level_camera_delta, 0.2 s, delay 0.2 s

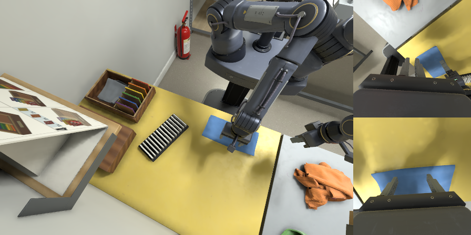R 221 754 226, 0 100 0, -90 0 43, 78. L 448 649 196, -14 98 16, -92 -7 -39, 14. Base. Camera 801, -4 91 42, 100 4 0

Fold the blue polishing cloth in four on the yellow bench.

R496528496499501499500 L500500500 B500500500
